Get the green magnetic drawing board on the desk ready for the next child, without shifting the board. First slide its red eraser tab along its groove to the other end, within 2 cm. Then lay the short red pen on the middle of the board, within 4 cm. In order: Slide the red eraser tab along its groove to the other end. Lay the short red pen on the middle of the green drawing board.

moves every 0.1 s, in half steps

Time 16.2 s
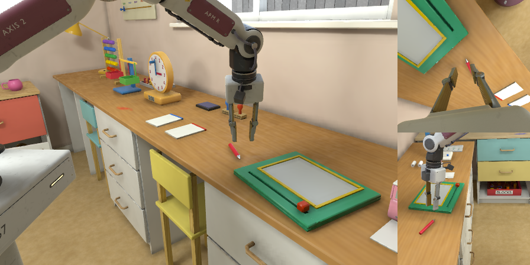C522 R525584456501598522400501501038

R470540594506460499500
R477532571505470497500
R485522546504480499500
hold
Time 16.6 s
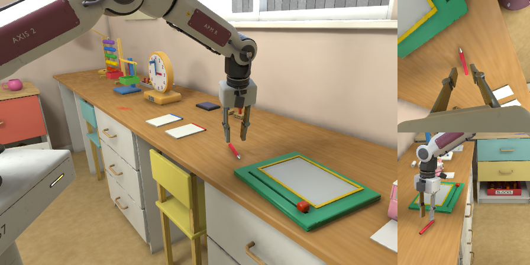C522 R521589467498597524401502484038

R495506513
R499504504500498500500
R500502502
hold
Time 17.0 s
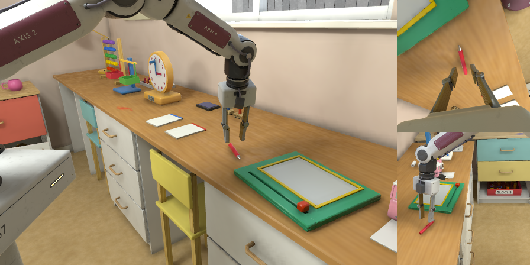C522 R521590468498597524402502483038

hold
R499514504
R500528508
R499542512502500500500
R501548513
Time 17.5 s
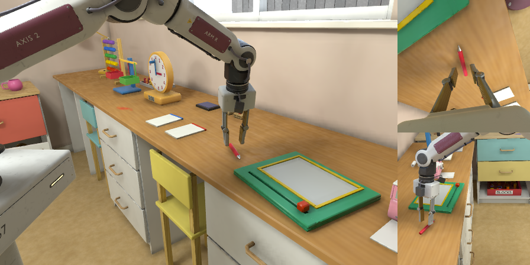C522 R520594469497597524402502483038

R501546513
R500540510
R498528508
hold
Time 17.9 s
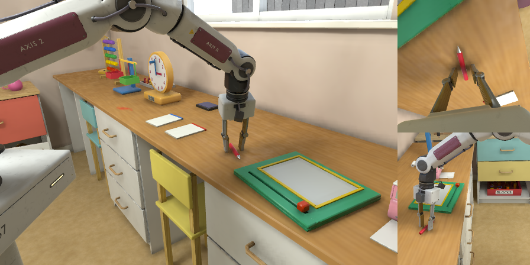C522 R520600471497597524402502483038

hold
hold
R502502500500500500472
hold
hold
